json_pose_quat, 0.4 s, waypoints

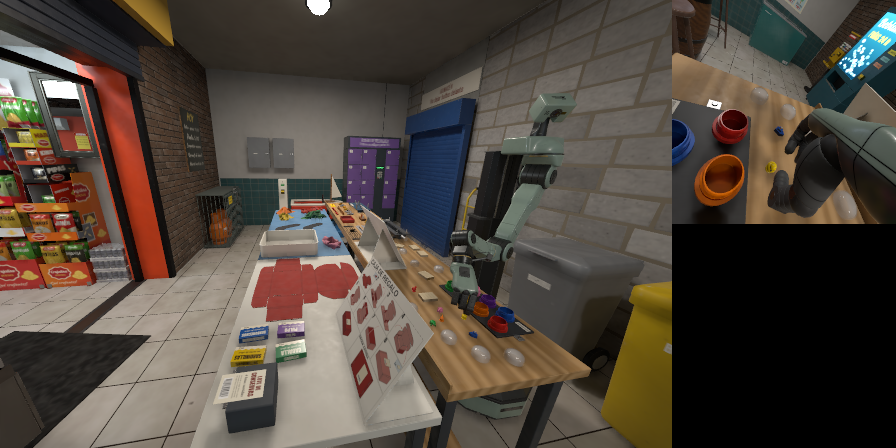R 414 -550 39, 0 0 -100, 88 -47 0, 17, tips 22 31 129, 23 82 131, 8 52 89, -13 49 80. Base. Camera 1046 -1124 565, -95 14 -28, 14 99 2
{"arm": {"position": [0.414, -0.550, 0.039], "rotation": [0.002, -0.857, -0.515, 0.001], "gripper": 0.017, "thumb": [0.022, 0.031, 0.129], "index": [0.023, 0.082, 0.131], "middle": [0.008, 0.052, 0.089], "ring": [-0.013, 0.049, 0.080]}, "base": [0.000, 0.000, 0.000]}

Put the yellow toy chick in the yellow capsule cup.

{"arm": {"position": [0.417, -0.549, 0.001], "rotation": [0.001, -0.857, -0.515, 0.001], "ring": [-0.013, 0.049, 0.079]}}
